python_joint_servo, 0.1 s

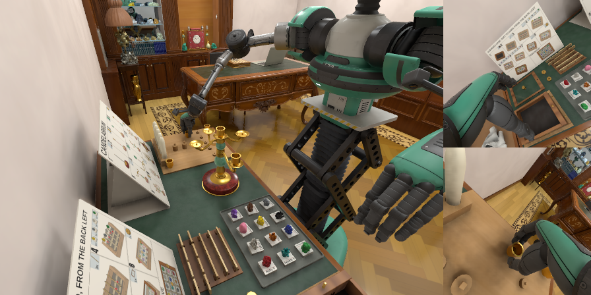R joints 82 52 -121 80 53 -70 128, 483 -440 34, -1 -1 -100, 18 -98 1, 28, tips 15 26 124, 24 69 125, 6 68 125, -10 40 66, -21 39 59. L joints 121 107 -110 123 76 -66 18, 395 430 315, 0 1 -100, -100 0 0, 96, tips 15 12 123, 21 -106 124, 4 -106 125, -13 -107 122, -28 -104 102. Torso joints 343. Base. Camera 734 544 579, -34 -77 -53, -91 41 0
right.servo_j([1.435, 0.909, -2.111, 1.391, 0.922, -1.218, 2.233])
right.gripper.move(0.028)
right.move_thumb(0.015, 0.026, 0.124)
right.move_index(0.024, 0.069, 0.125)
right.move_middle(0.006, 0.068, 0.125)
right.move_ring(-0.010, 0.040, 0.066)
right.move_little(-0.021, 0.039, 0.059)
left.servo_j([2.118, 1.872, -1.919, 2.144, 1.327, -1.152, 0.313])
left.gripper.move(0.096)
left.move_thumb(0.015, 0.012, 0.123)
left.move_index(0.021, -0.106, 0.124)
left.move_middle(0.004, -0.106, 0.125)
left.move_ring(-0.013, -0.107, 0.122)
left.move_little(-0.028, -0.104, 0.102)
torso.move(0.343)
base.move(0.000, 0.000, 0.000)

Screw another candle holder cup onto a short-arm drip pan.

right.gripper.move(0.010)
right.move_thumb(0.016, 0.034, 0.123)
right.move_index(0.023, 0.064, 0.125)
right.move_middle(0.006, 0.063, 0.124)
right.move_ring(-0.010, 0.040, 0.067)
right.move_little(-0.021, 0.039, 0.060)
